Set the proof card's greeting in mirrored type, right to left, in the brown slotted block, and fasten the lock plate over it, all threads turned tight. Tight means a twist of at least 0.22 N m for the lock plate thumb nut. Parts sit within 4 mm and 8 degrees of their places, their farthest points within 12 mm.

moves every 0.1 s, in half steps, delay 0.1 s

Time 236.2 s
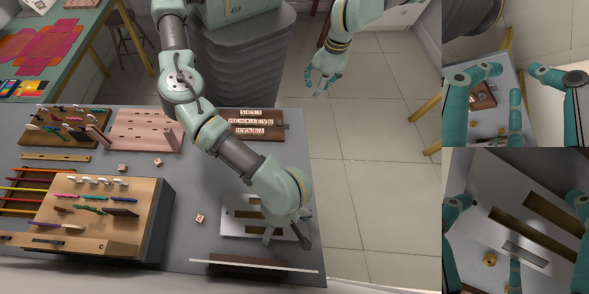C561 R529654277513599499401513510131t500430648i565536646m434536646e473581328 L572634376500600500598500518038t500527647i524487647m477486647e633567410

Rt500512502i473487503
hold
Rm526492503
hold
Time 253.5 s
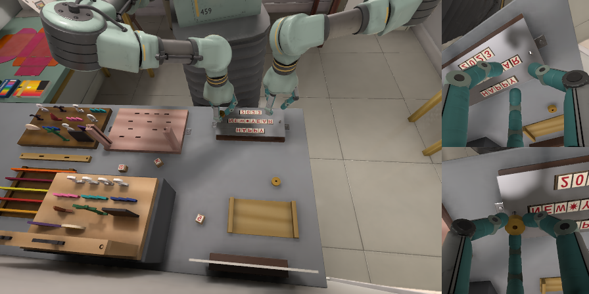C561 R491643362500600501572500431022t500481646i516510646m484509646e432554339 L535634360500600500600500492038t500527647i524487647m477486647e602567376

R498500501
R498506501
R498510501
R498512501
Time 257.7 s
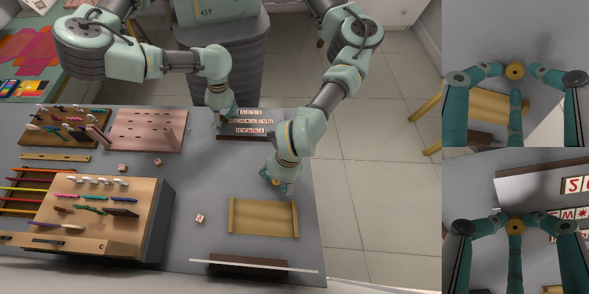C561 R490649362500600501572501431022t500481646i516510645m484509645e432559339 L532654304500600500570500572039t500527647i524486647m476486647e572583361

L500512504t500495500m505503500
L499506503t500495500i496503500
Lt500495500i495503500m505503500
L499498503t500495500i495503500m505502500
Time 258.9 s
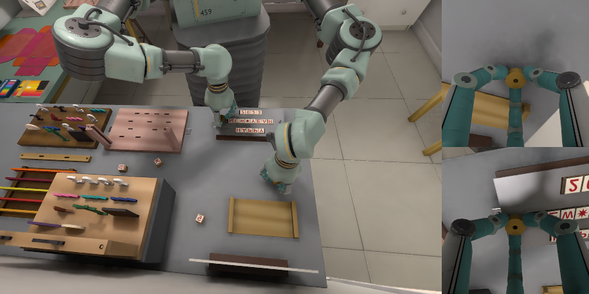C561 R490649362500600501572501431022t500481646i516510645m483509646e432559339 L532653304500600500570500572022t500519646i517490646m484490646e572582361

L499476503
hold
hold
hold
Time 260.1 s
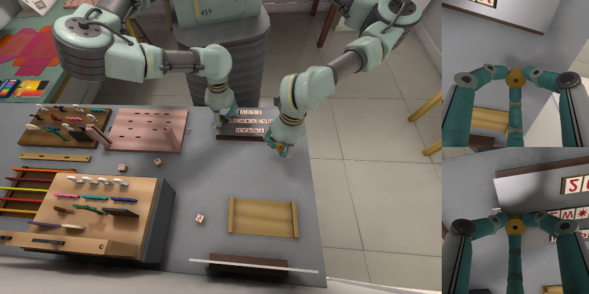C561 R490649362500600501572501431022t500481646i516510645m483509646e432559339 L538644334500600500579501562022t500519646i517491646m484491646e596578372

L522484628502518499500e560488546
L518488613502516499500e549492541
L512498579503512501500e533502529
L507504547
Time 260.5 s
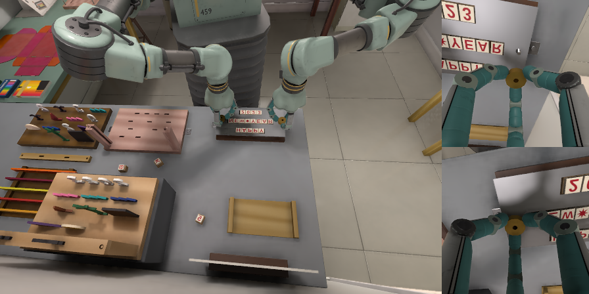C561 R490649362500600501572501431022t500481646i516510645m483509646e432559339 L542643355500600500585500553021t500519646i516491646m484491646e606576380

L503506521t500493497i493505496m507505497
L501502509500502500500
hold
hold
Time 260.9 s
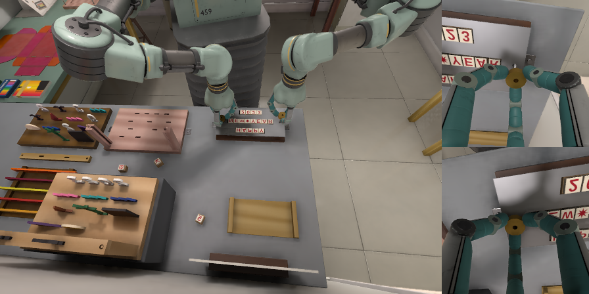C561 R490649362500600501572501431022t500481646i516510645m483509646e432559339 L542644357500600500586500551022t500519646i517491646m484491646e608577382

hold
L497502502
L497506502
L497510502
L498510501
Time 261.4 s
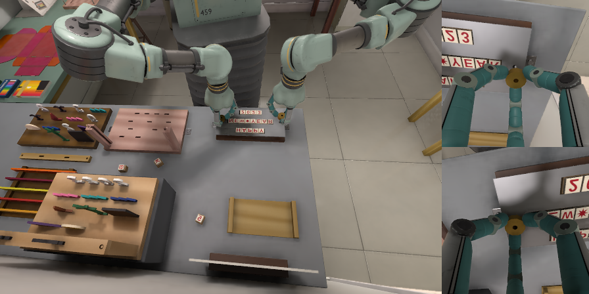C561 R490649362500600501572501431022t500481646i516510645m483509646e432559339 L542645357500600500586500551022t500519646i517491646m484491646e607578381

L498510501
L498510501
L498510501
L498510501
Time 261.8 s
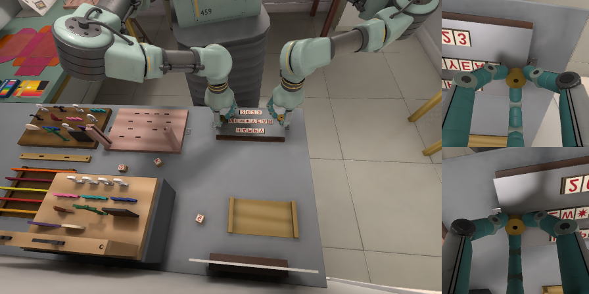C561 R490649362500600501572501431022t500481646i516510645m483509646e432559339 L542648357500600500586500551022t500519646i517491646m484491646e607579381

L498508501
L499506503
L499506503
L499506503
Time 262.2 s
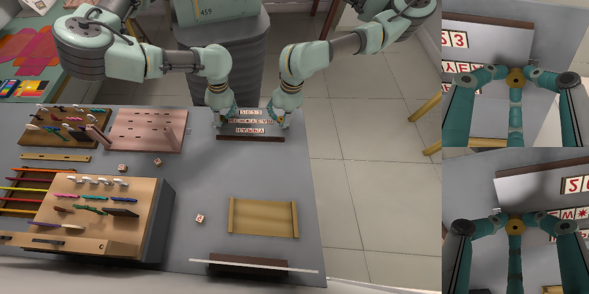C561 R490649362500600501572501431022t500481646i516510645m483509646e432559339 L542649357500600500586500551022t500519646i517491646m484491646e607580381

L498504501
L498504501
L498498501t500491496i491507495m509507495
Lt500490496i490507495
hold
L499498503
hold
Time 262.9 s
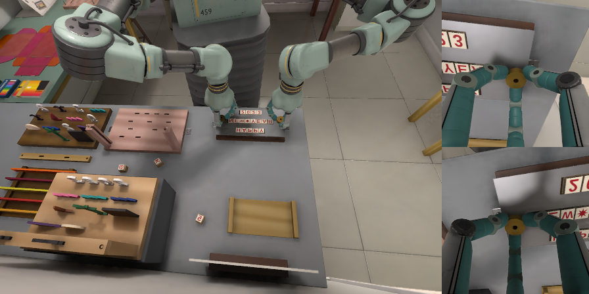C561 R490649362500600501572501431022t500481646i516510645m483509646e432559339 L542650357500600500586500551022t500519646i517491646m484491646e607581381

hold
R498498501500524500500 L501498502500524500500t500493497i493506497m507505497
R498498501497552499500 L501498502499550498500
R499498503497584499500 L501498502499584498500
R499498503500604500500 L500498500499604498500t500492497i491507496m508506496
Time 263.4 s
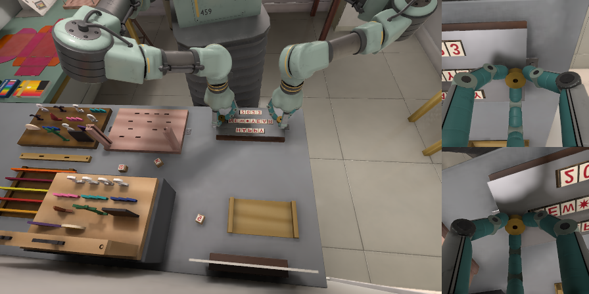C561 R490649362500600500550500413022t500481646i517509645m483509646e431562339 L542650357500600500597500526022t500519646i517490646m484491646e607579381

R499498503500618500500 L500498500500618500500t500491496i490508495m510507495
R499498503500622500500 L500498500500622500500t500490496i489509494m511508494e495462491
R499498503500622500500 L500498500500622500500
R499498503500622500500 L500496500499622498500
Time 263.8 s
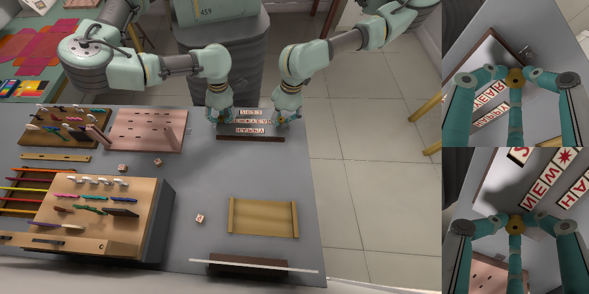C561 R490649362500600500476500403022t500481646i517510646m483509646e428570339 L542650357500600500587500451022t500519646i517490646m484491646e606572380

R499498503500622500500 L500498500499622498500
R499498503500622500500 L500496500500622500500
R499498503500622500500i491494496m511491494e485554506 L500496500500622500500e487462489
R499498503498622501500 L500496500500622500500
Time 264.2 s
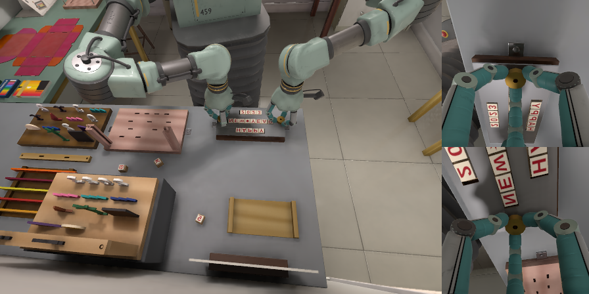C561 R490649362500600501414500449022t500481646i517510646m484509646e425578339 L542650357500600500527500404022t500519646i516490646m483491646e604566378

R499498503498622501500 L498496501500624500500
R501498502497622499500 L498496501500622500500
R500498500499622498500 L498496501498622501500
R500498500500622500500 L498496501498622501500e483464491
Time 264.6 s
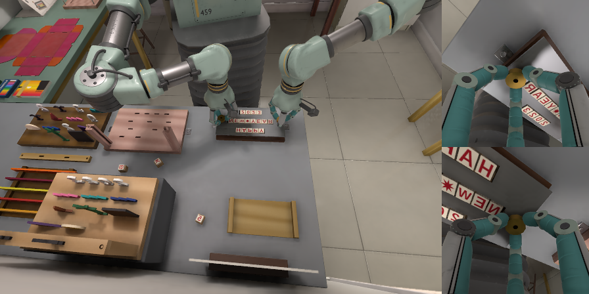C561 R490649362500600500403500525022t500482646i517510646m484510646e424587341 L542650357500600500451500413022t500519646i516490646m483491646e602559377

R498498501500622500500 L498496501500624500500
R498498501500622500500e497552515 L498496501500622500500t500491496i491508495m510506495
R498498501500622500500 L498496501500622500500t500490495i490509494m511506494
R498498501500622500500e501530509 L498496501500622500500m512507494e490482494
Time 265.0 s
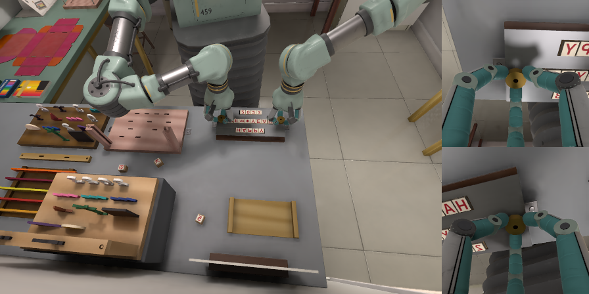C561 R490649362500600501450500586022t500482646i517510646m484510646e423597344 L542650357499600500404500473022t500519646i516490646m483491646e599553375

R499498503498622501500i489494495m510489494e502510503 L498496501499622498500t500491496i492508495m510506495e491490496
R499498503498622501500e500500500 L498496501500622500500t500490495i490509494m511506494e497500499
R499498503500622500500e500498500 L499496503500622500500m512507494e499500498
R498498501500622500500e498500501 L499496503500622500500e500502500
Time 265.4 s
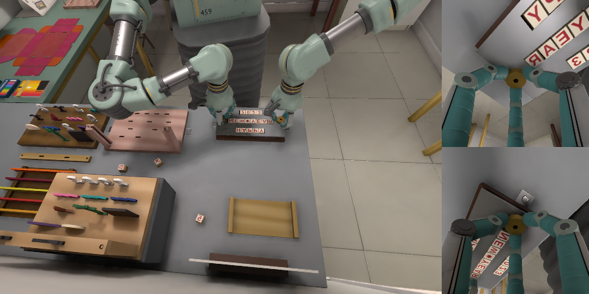C561 R490649362500600500526500597022t500481646i517510646m484509646e423598344 L542650357500600501413500550022t500519646i516491646m483491646e598552375

R498498501500622500500e498500501 L499496503500622500500e497500499
R498498501500622500500e498504501 L499496503500622500500e500502500
R499498503500622500500e499506503 L499494503500622500500e498500501
R499498503500618500500 L499494503500620500500e500502500
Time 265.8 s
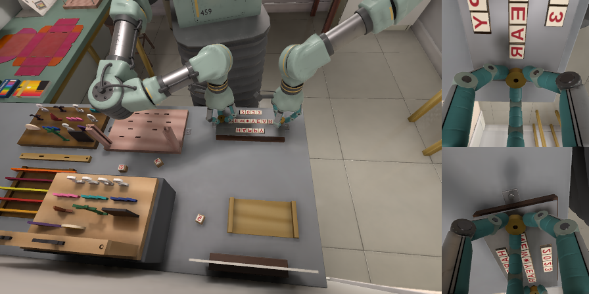C561 R490649362500600500587500550022t500482646i517510646m484509646e423598344 L542650357500600500474500597022t500519646i517491646m484491646e598552375

R499498503500602500500 L499494503500604500500e503504501
R498498501500578500500t500508496i492495496m508492495 L499496503500580500500t500492497i492507496m508505496
Rt500503499i497498499m503497499 L499494503500540500500t500497499i497502499m503502499
R499496503500504500500t500499500i501500500m499500500 L499494503500502500500t500501500i501500500m499500500
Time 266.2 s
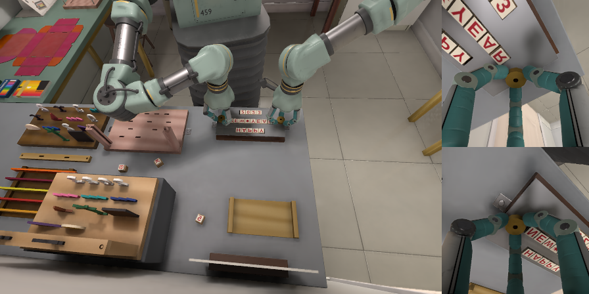C561 R490649362500600500600500499023t500481646i517510646m484509646e424603346 L542650357500600500527500596022t500520646i517491647m484491646e598552375

R499496503500468500500t500498500i502501500m498501500 L499494503500466500500t500502500i502499500m498499500
R499496503500446500500t500497500i503502500m497501500 L499496503500446500500t500503499i503499499m497499499
R498498501500442500500t500497500m497502500 L499498503500444500500t500503500
R498498501499450498500 L499498503500450500500t500501500m498499500
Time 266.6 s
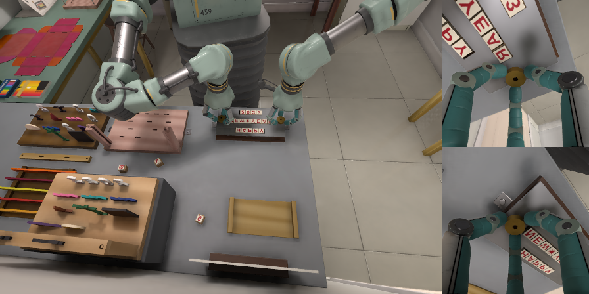C561 R490649362500600500597500526029t500478646i520512646m481511646e424600345 L542649357500600501500499600028t500523646i520489646m481490646e599554375

R498498501500456500500 L498498501499456498500t500501500i501499500m498499500
R499498503500458500500t500499500m499501500 L498498501499458498500i501499501m498498501
R499498503500458500500t500499500i501500500 L498498501500458500500t500501501i501499501
R499498503500454500500t500499500 L499498503500454500500t500501501
